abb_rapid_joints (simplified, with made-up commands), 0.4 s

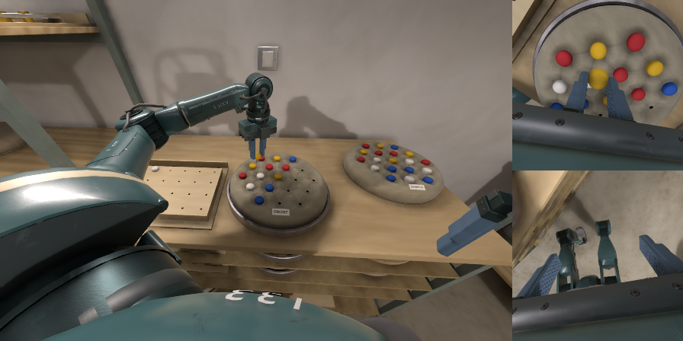R joints 118 44 -87 122 -61 98 -99, 323 -141 272, 0 0 -100, 0 -100 0, 110. L joints 80 57 -69 92 -95 104 -79, 487 333 149, -2 0 -100, 92 -39 -2, 26. Torso joints 362. Base. Head 36 40. Camera 98 50 479, 62 45 -64, 59 -80 0
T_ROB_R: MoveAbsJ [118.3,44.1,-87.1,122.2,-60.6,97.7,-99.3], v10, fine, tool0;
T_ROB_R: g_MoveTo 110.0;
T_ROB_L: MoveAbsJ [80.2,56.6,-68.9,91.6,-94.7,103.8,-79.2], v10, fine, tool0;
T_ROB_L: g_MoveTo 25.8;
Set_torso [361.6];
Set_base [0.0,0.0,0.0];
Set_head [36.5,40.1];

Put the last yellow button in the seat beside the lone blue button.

T_ROB_L: MoveAbsJ [83.3,37.8,-71.1,75.3,-98.7,103.3,-77.1], v300, fine, tool0;
T_ROB_L: g_MoveTo 0.0;
